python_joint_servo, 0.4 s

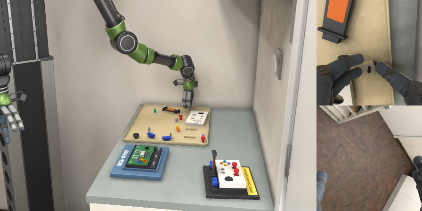R joints 0 -35 130 0 -99 0, 310 -220 1003, 58 0 -82, 82 0 58, 126, tips 0 -75 146, 12 74 147, -12 74 147. L joints 75 19 54 -34 -49 -119, 174 737 862, 2 -3 -100, -48 88 -4, 18, tips 0 18 145, 12 -17 146, -12 -17 147. Torso joints 823. Base. Camera 1600 -653 1534, -73 61 -32, 64 77 0
right.servo_j([-0.002, -0.618, 2.266, -0.002, -1.729, 0.006])
right.gripper.move(0.126)
right.move_thumb(0.000, -0.075, 0.146)
right.move_index(0.012, 0.074, 0.147)
right.move_middle(-0.012, 0.074, 0.147)
left.servo_j([1.309, 0.339, 0.934, -0.597, -0.851, -2.079])
left.gripper.move(0.018)
left.move_thumb(0.000, 0.018, 0.145)
left.move_index(0.012, -0.017, 0.146)
left.move_middle(-0.012, -0.017, 0.147)
torso.move(0.823)
base.move(0.000, 0.000, 0.000)

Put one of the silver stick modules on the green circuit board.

right.servo_j([-0.001, -0.618, 2.266, -0.002, -1.729, 0.005])
left.servo_j([1.309, 0.353, 0.888, -0.613, -0.825, -2.053])
left.move_middle(-0.012, -0.018, 0.146)
